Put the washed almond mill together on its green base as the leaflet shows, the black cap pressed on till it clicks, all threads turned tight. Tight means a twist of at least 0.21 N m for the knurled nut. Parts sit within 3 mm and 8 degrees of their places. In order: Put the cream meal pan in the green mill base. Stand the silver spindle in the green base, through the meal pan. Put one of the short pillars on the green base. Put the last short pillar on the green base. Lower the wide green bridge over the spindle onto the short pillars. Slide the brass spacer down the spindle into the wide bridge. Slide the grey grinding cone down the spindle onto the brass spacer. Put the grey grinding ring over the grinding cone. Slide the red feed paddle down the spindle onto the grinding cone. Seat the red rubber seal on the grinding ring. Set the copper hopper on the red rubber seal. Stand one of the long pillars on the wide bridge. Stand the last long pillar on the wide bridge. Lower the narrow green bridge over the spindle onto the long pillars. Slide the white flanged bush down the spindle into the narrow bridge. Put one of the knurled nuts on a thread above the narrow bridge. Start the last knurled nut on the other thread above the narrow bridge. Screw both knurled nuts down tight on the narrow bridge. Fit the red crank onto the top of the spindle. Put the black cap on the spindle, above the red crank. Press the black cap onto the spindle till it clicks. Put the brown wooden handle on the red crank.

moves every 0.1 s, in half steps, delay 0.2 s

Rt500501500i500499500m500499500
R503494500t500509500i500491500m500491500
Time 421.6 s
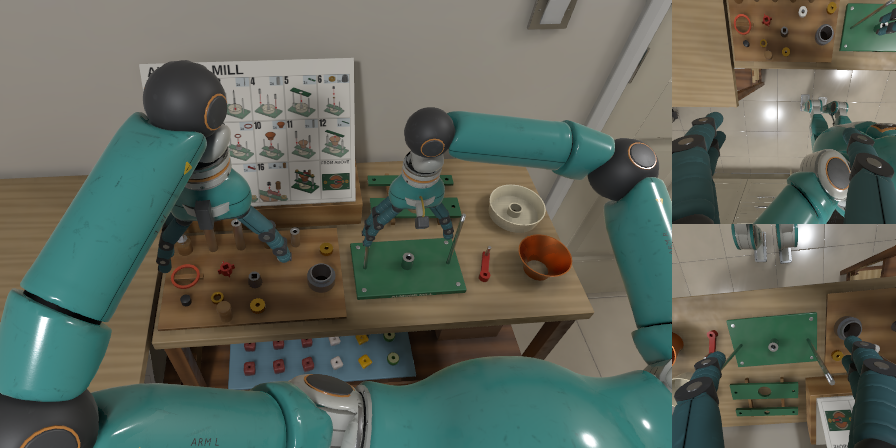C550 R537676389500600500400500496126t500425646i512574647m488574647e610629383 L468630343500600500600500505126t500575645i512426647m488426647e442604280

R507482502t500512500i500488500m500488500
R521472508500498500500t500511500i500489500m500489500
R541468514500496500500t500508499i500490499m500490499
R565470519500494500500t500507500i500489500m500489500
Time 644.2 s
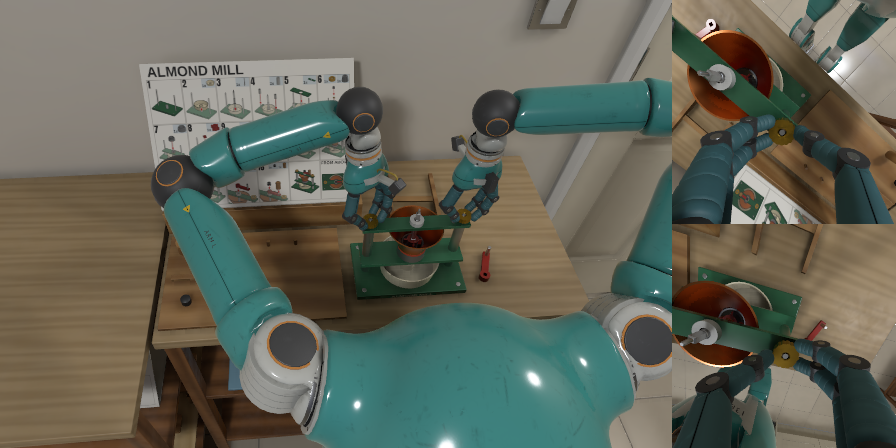C550 R565678404501600500593499538020t500481645i512519646m488517646e636608387 L520679400514599491426504433019t500518645i512483647m488481646e443642385

hold
Rt500507498i500494498m500494498 Lt500492497i500506498m500506498
Rt500499500i500499500m500499500 Lt500501500i500501500m500501500
Rt500498500i500502500m500502500 Lt500502500i500499500m500498500
Rt500498500i500503500m500503500 Lt500502500i500497500m500497500
Rt500497500i500504500m500504500 L500500500t500503500i500496500m500496500
Rt500495500i500505500m500507500 Lt500506500i500493500m500494500
Rt500496500i500503500m500505500
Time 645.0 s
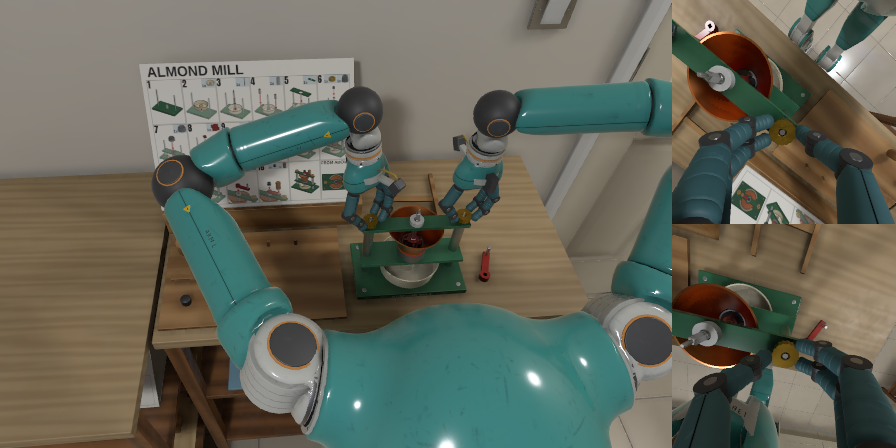C550 R565678404500600500593500537025t500479645i512522647m488520646e636608387 L520679400514599491426505433025t500521646i512480647m488479646e443642385

Rt500497500i500502500 Lm500498500
hold
Li500500499
R500500500499488499500 L500500500500488500500
R500500500499466499500 L500502500500466500500e493488493
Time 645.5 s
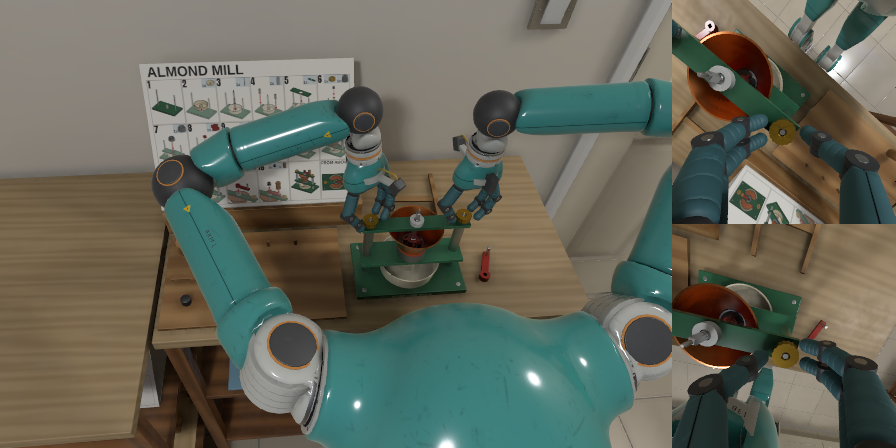C550 R565678404500600500593500537034t500474645i512525647m488525647e636608387 L520679400514599491426505433035t500526646i512474647m488474647e443642385

R499500501500438500500 L499502499500438500500
R500500500500412500500e505514509 L500500497500412500500
R501500499500396500500 L502500496500398500500
R503500500500390500500 L503498497501392499500
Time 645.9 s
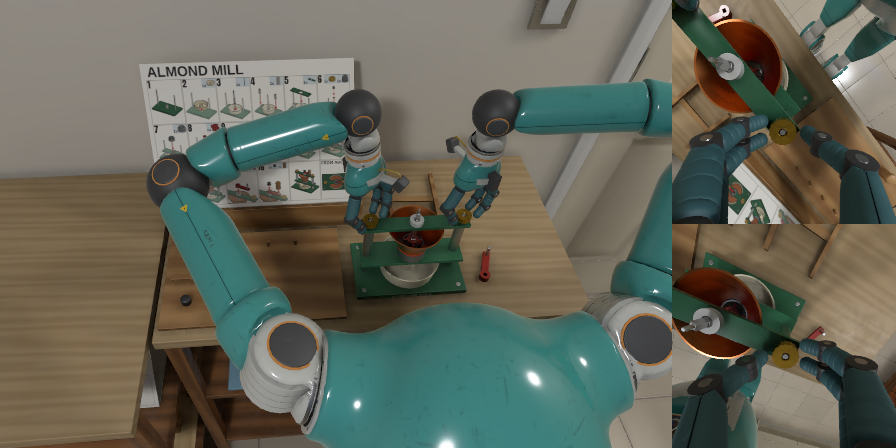C550 R565678404501600500580499559034t500474645i512525647m488525647e637610388 L520679400516599495446504416035t500526646i512475646m488474647e441640384

R501502501500388500500e505518509 L503500497501390499500e498470489
R501500501500390500500 L503500500501390499500
R501500499500390500500 L503500500501390499500
R503500500500390500500e504518507 L504500499500392500500e523468504
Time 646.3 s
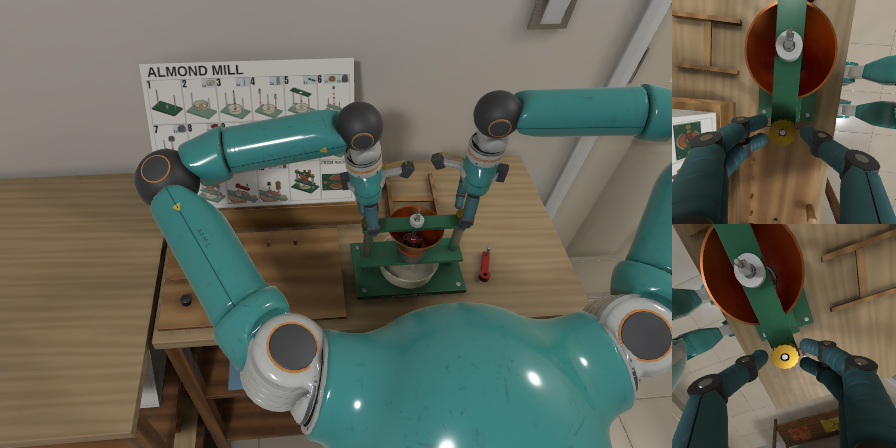C550 R565678404500600501513499599034t500474645i512525647m488525647e638614390 L521679399515599508521504402035t500526646i512475646m488474647e440635381

R501500501500390500500 L506498500500390500500
R501500501500390500500 L503498500501388499500
R501500501500388497500e503516509 L504500502501390499500
R500500503501390499500 L503500503501390499500
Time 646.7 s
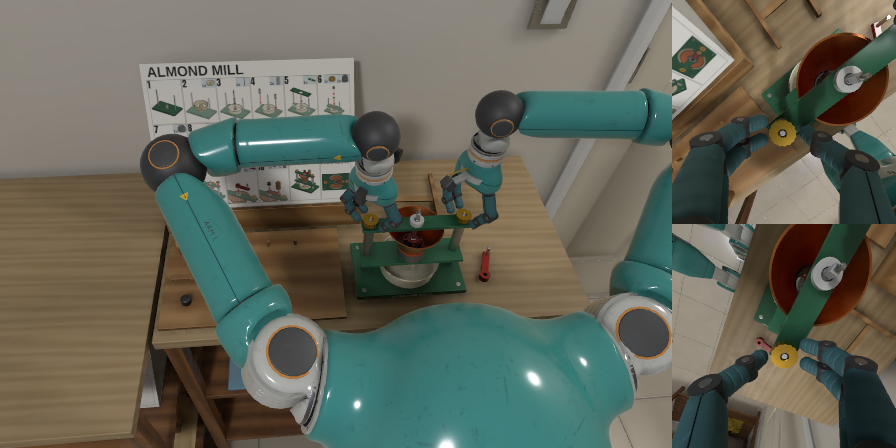C550 R566678404500600501437499577034t500474645i512525647m488525647e639618391 L521679399505599516585504448035t500526646i512475646m488474647e444628382

R500500503500390500500 L503500503501390499500e534472507
R501500501499390499500 L503500503501392499500
R500500503500390500500e501516507 L503498503501392499500
R499500501500390500500 L500500503500390500500
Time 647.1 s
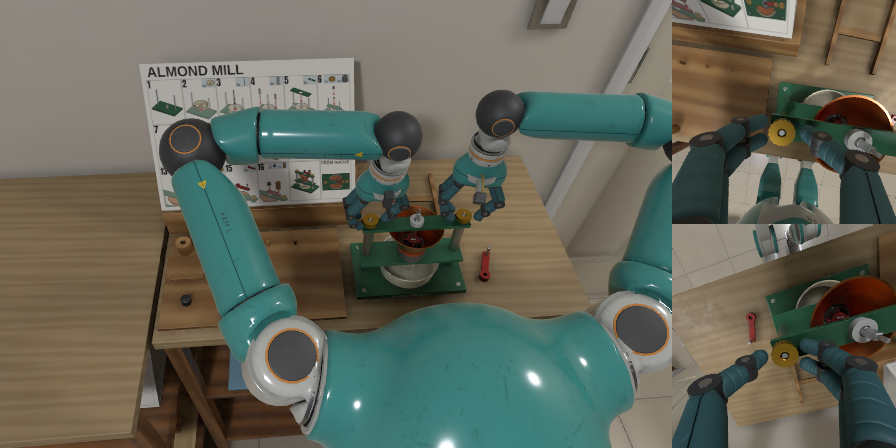C550 R566678405500600501400500505034t500474645i512525647m488525647e640622393 L521679400492599515596504528035t500526646i512475646m488474647e452622384

R499500501500390500500 L497500503500390500500e518482499
R499500501501390499500 L498500504501392499500
R499500501501390499500e498514507 L500500503501392499500
R497500500500388500500 L499500501501390499500
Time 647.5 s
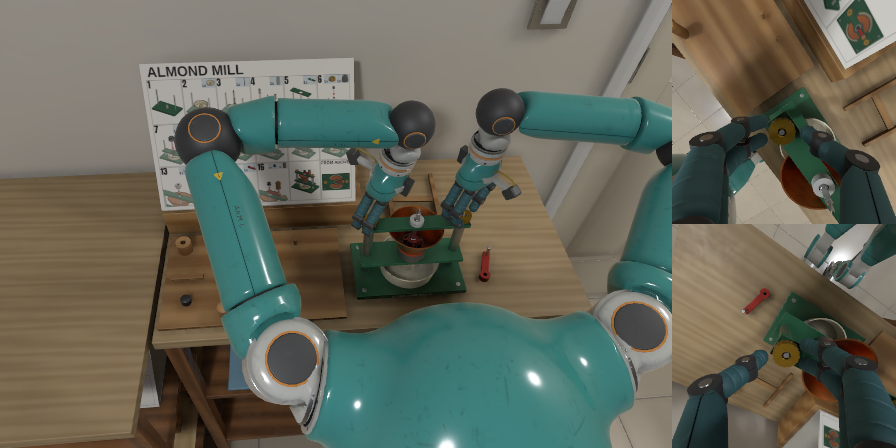C550 R566678405499600500428500430034t500474645i512525647m488525647e640626395 L521679400483598504545504589035t500526646i512475646m488474647e458618385

R497500500500388500500 L496500501501390499500
R499502499500388500500e494516508 L496500501501390499500e489488488
R497500500501390499500 L496500501500392500500
R499498499501390499500 L497498500500392500500
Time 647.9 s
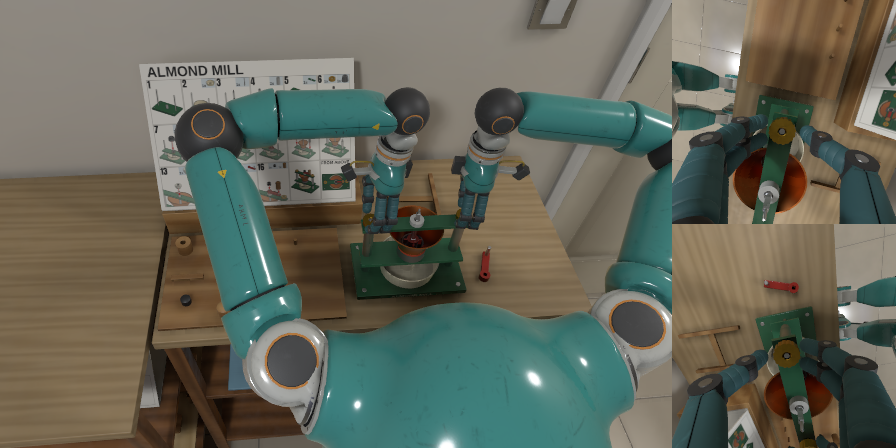C550 R565678405499600500503500400034t500474645i512525647m488525647e639630397 L521679401486599491466504594035t500526646i512475646m488474647e458616384

R499500499499402499500e496514507 L497500500501404499500e479486481
R500502500500424500500 L497500500501426499500
R500500500500452500500 L499500499500452500500
R500500500500480500500
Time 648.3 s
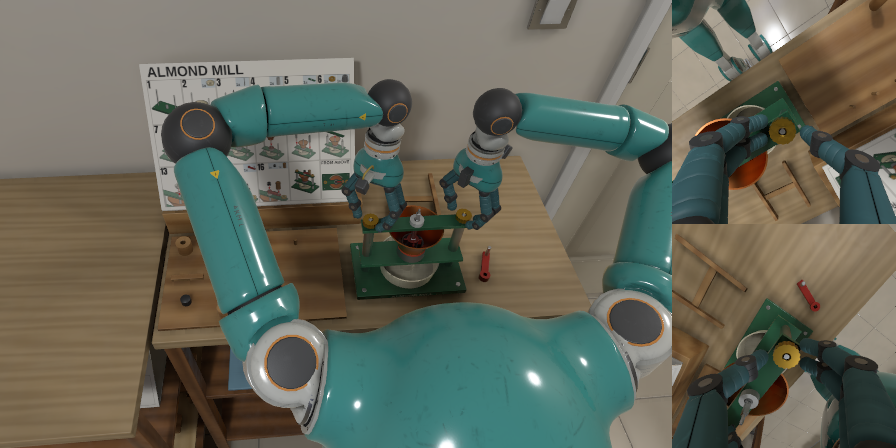C550 R565678405500600500573500432034t500474645i512525647m488525647e638634399 L520679401496599484410504543035t500526646i512475646m488474647e454613380

L500500500500496500500
hold
hold
Rt500504500i500495500m500495500 Lt500495500i500504500m500505500
hold
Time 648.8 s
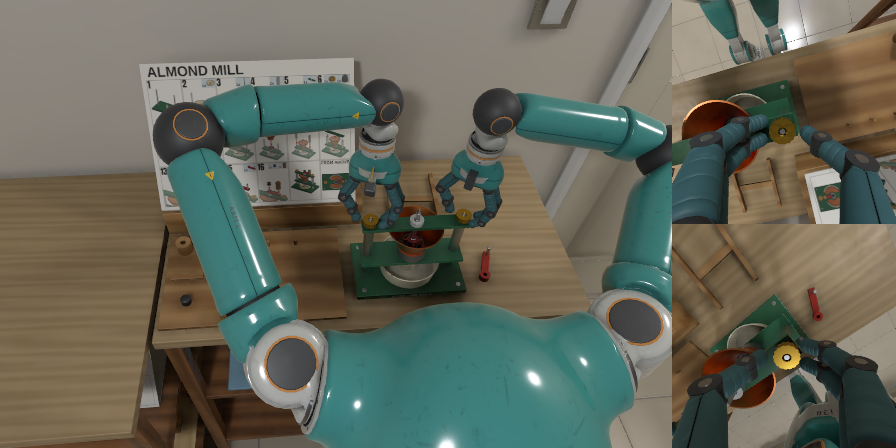C550 R565678405500600500586500449034t500474645i512525647m488525647e638635399 L520679400500599483403504522035t500526646i512475646m488474647e453612379

Rt500504500i500495500m500495500 Lt500495500i500504500m500505500
Rt500504500i500495500m500495500 Lt500495500i500504500m500505500
Rt500504500i500495500m500499500 Lt500495500i500504500m500505500
Rt500504501i500499500m500501500 Lt500499500i500504500m500505500
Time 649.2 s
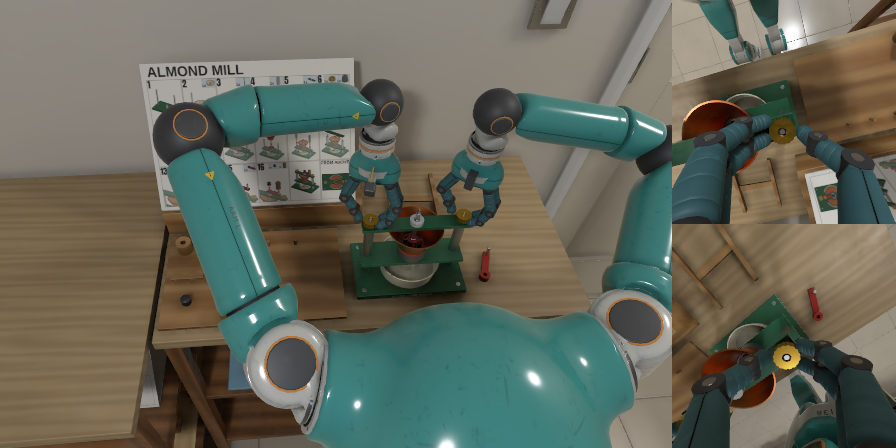C550 R565678405500600500586500449026t500478645i512521647m488521647e638635399 L520679400500599483403504523026t500522646i512478646m488479647e453613379

Rt500501500i500497499m500497499 Li500504500m500500499
Rt500507497i500493497m500492497 Lt500495498i500502499m500503498
Rt500512495i500488496m500487496 Lt500488496i500505498m500507497
Rt500514494i500487496m500487496 Lt500484494i500508497m500511497
R500500500500512500500m500487496 L500500500500512500500t500487496i500507498m500509498
R500500500500534500500 L501500501500534500500t500489496
R500500500500562500500 L503500500500562500500
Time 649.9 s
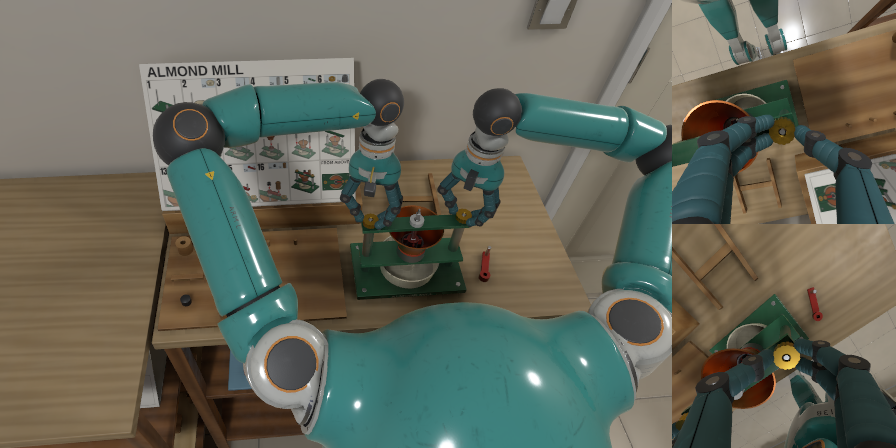C550 R565678405500600500586500449021t500481645i512519646m488519646e638635399 L520679400500599483403504523021t500519646i512481646m488481646e453613379

R500500500500588500500e502482493 L503500500500588500500
R501500501500604500500 L504500499499602501500e524508516
R501500501500610500500 L504500499499608501500
R500500500501610501500 L504500499500610500500t500487495i500508497m500510496
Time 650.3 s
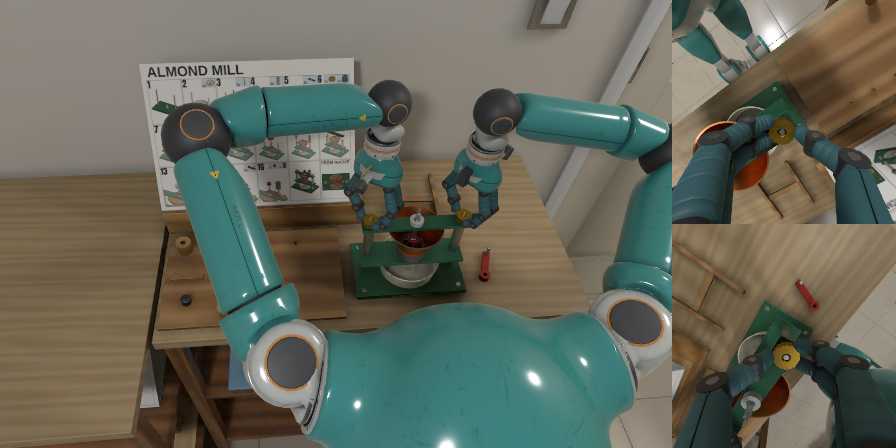C550 R565678405500600500557500418020t500481645i512519647m488519646e638633398 L520679400493599485421504562021t500519646i512481646m488481647e455615381

R500500500501610501500e507482490 L504500499500610500500t500486494i500509497m500511496
R500500500500612500500 L503500497500610500500t500484494i500510497m500512496
R500500500500612500500 L503500497499610501500t500489496i500507498m500509498e497508503
R500500500500610500500e502478490 L502500496499608501500t500488495i500508497m500510497
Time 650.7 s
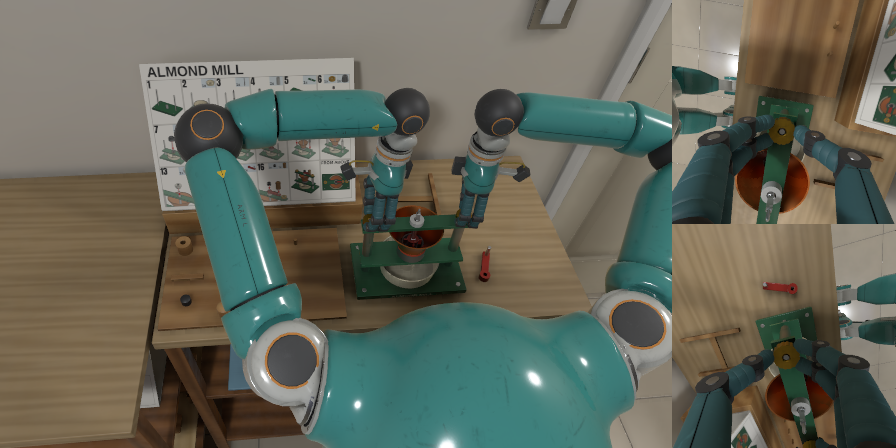C550 R566678405500600500479500402020t500481645i512519647m488519646e639629396 L521679400484599495490504599021t500519645i512482646m488481646e458617384

R500500500501610501500 L500500497500610500500t500489496i500507497m500509497
R500500500501610501500 L500500497500610500500m500510497
R500500500500610500500e500482492 L499500496500608500500t500487495i500509497m500511496
R499500501500610500500 L497502497499608501500t500489496i500507498m500510497
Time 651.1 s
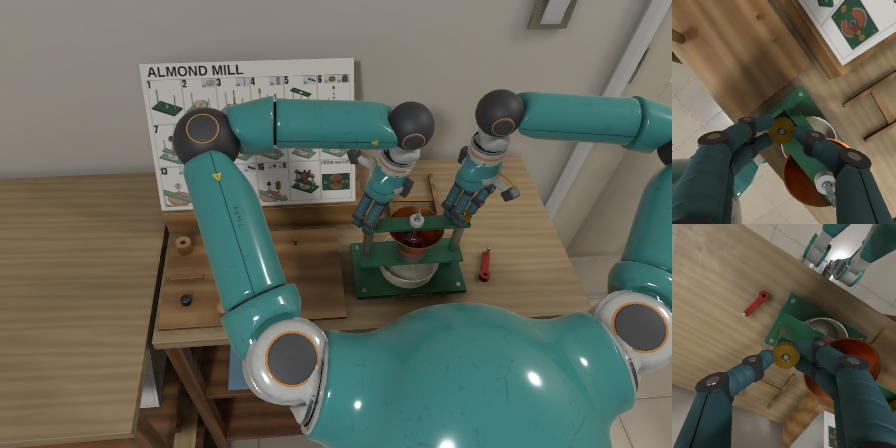C550 R566678405500600500413500450020t500481645i512518647m488518646e640624395 L521679400486599508567504574021t500519645i512481646m488481647e456620385

R499500501500612500500 L497502497499608501500t500488496i500508498m500511497e465522492
R499500501500610500500m500490497 L497500500499608501500t500489496i500507498m500509497
R499500501501612501500e500478489 L497500500499610501500i500508498m500510497
R499500501501612501500 L497502500500610500500t500488496m500511497
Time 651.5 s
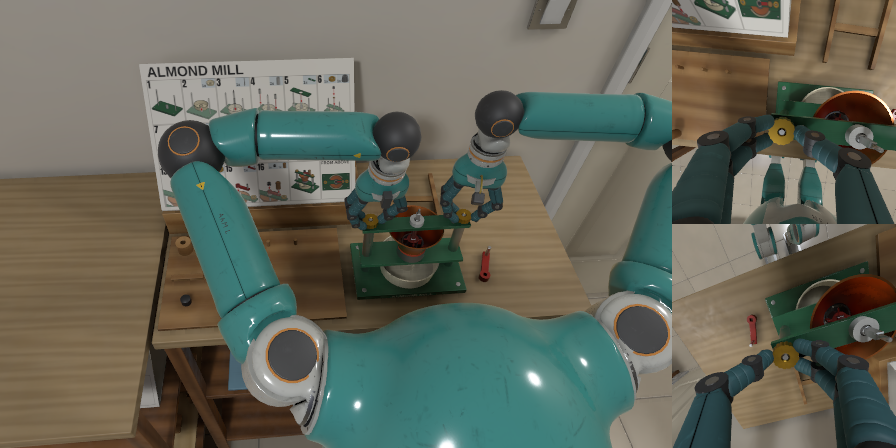C550 R566679404500600500404500529020t500481645i512518647m488518646e639621393 L521679399496599516600504503021t500519645i512481646m488481646e449625384

R499500501500610500500 L496502501500610500500t500489496i500507498m500510497e466526488
R499500501500612500500 L496502501499610501500i500508497
R499500501500612500500e493478490 L496502501499610501500t500487495i500509497m500511496
R499500501500610500500 L497502503499610501500t500485495i500510497m500512496
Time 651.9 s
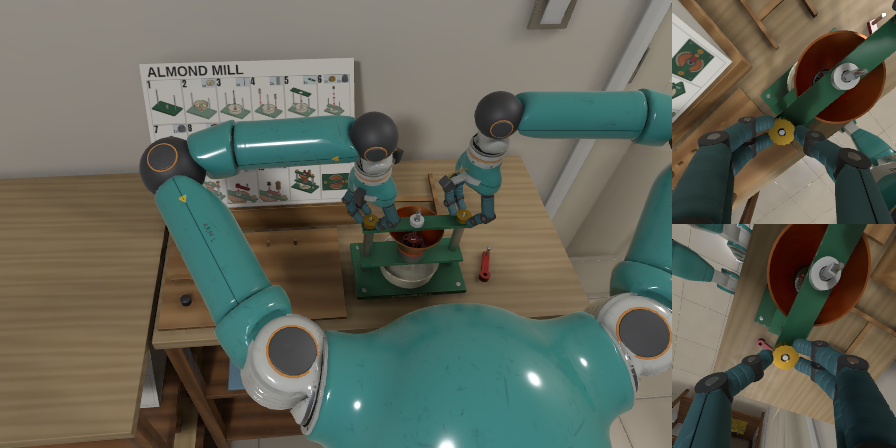C550 R565679404500600501457500590020t500480645i512518646m488518646e639617391 L521679399509598515570504429021t500519645i512482646m488481647e442630381

R499500501500610500500 L497502503499610501500t500487495i500508497m500511496
R499500501500612500500e495476489 L498502504499612501500t500489496i500507498m500510497e504524510
R499500501500610500500 L498502504500610500500t500487495i500508497m500511497
R499500501501598501500 L498502504500598500500t500485494i500509497m500512496
